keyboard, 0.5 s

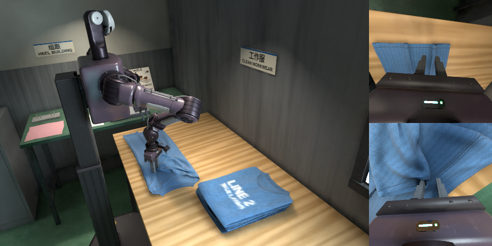R -208 814 1133, 0 100 -1, -38 -1 -92, 28. L -314 730 1608, 16 98 7, 91 -17 39, 22. Base. Camera 842, -3 44 90, 100 6 0

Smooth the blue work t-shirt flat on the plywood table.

R> w7 x16
